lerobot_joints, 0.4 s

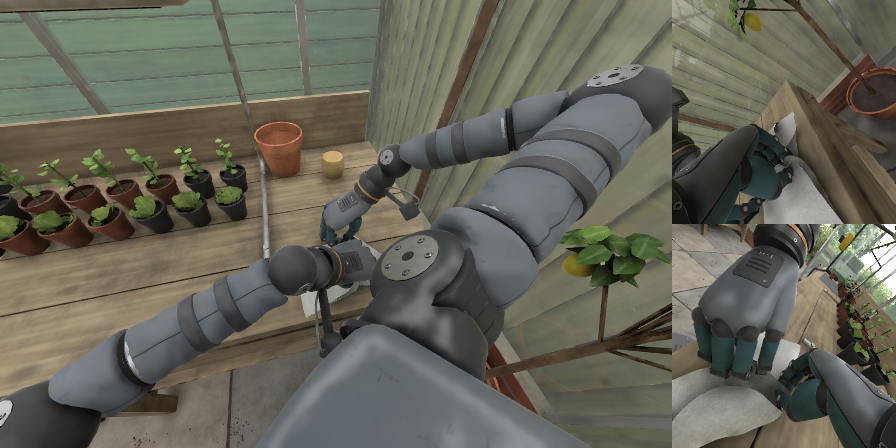R joints 46 122 -77 125 140 -38 -79, 244 -340 26, 1 1 -100, 64 77 1, 0, tips 17 45 121, 21 60 125, 5 58 125, -12 55 121, -28 56 109. L joints 75 -18 -93 98 68 -51 -17, 180 -274 26, 24 -23 -94, 63 77 -3, 1, tips 17 -43 121, 21 -60 124, 4 -58 124, -12 -60 121, -28 -60 109. Torso joints 689. Camera 93 -70 466, 33 -55 -77, -85 -52 0
{"right_j1.pos": 46.0, "right_j2.pos": 122.3, "right_j3.pos": -77.5, "right_j4.pos": 125.2, "right_j5.pos": 140.5, "right_j6.pos": -37.5, "right_j7.pos": -79.2, "right_grip.pos": 0, "right_thumb_x.pos": 17.1, "right_thumb_y.pos": 44.7, "right_thumb_z.pos": 121.5, "right_index_x.pos": 21.2, "right_index_y.pos": 59.9, "right_index_z.pos": 124.7, "right_middle_x.pos": 4.5, "right_middle_y.pos": 58.1, "right_middle_z.pos": 124.6, "right_ring_x.pos": -12.5, "right_ring_y.pos": 55.1, "right_ring_z.pos": 121.4, "right_little_x.pos": -27.6, "right_little_y.pos": 56.3, "right_little_z.pos": 109.4, "left_j1.pos": 75.1, "left_j2.pos": -17.9, "left_j3.pos": -93.4, "left_j4.pos": 97.9, "left_j5.pos": 67.8, "left_j6.pos": -51.4, "left_j7.pos": -16.8, "left_grip.pos": 1, "left_thumb_x.pos": 17.1, "left_thumb_y.pos": -42.9, "left_thumb_z.pos": 121.2, "left_index_x.pos": 20.6, "left_index_y.pos": -59.9, "left_index_z.pos": 123.7, "left_middle_x.pos": 3.8, "left_middle_y.pos": -57.7, "left_middle_z.pos": 124.5, "left_ring_x.pos": -12.1, "left_ring_y.pos": -60.0, "left_ring_z.pos": 121.5, "left_little_x.pos": -27.8, "left_little_y.pos": -59.6, "left_little_z.pos": 109.3, "t1.pos": 689.3}

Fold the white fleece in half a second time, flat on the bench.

{"right_j1.pos": 44.8, "right_j2.pos": 131.7, "right_j3.pos": -61.5, "right_j4.pos": 126.4, "right_j5.pos": 142.4, "right_j6.pos": -50.5, "right_j7.pos": -69.4, "right_grip.pos": 0, "right_thumb_x.pos": 16.9, "right_thumb_y.pos": 54.1, "right_thumb_z.pos": 117.3, "right_index_x.pos": 20.7, "right_index_y.pos": 51.0, "right_index_z.pos": 121.5, "right_middle_x.pos": 4.4, "right_middle_y.pos": 52.9, "right_middle_z.pos": 123.4, "right_ring_x.pos": -12.5, "right_ring_y.pos": 54.1, "right_ring_z.pos": 121.4, "right_little_x.pos": -27.5, "right_little_y.pos": 56.3, "right_little_z.pos": 109.4, "left_j1.pos": 86.1, "left_j2.pos": -17.8, "left_j3.pos": -86.5, "left_j4.pos": 100.1, "left_j5.pos": 78.5, "left_j6.pos": -48.6, "left_j7.pos": -14.9, "left_grip.pos": 0, "left_thumb_x.pos": 17.1, "left_thumb_y.pos": -52.9, "left_thumb_z.pos": 117.2, "left_index_x.pos": 20.8, "left_index_y.pos": -52.7, "left_index_z.pos": 122.3, "left_middle_x.pos": 3.8, "left_middle_y.pos": -53.8, "left_middle_z.pos": 122.6, "left_ring_x.pos": -11.8, "left_ring_y.pos": -58.0, "left_ring_z.pos": 120.8, "left_little_x.pos": -27.8, "left_little_y.pos": -58.8, "left_little_z.pos": 109.3, "t1.pos": 688.7}
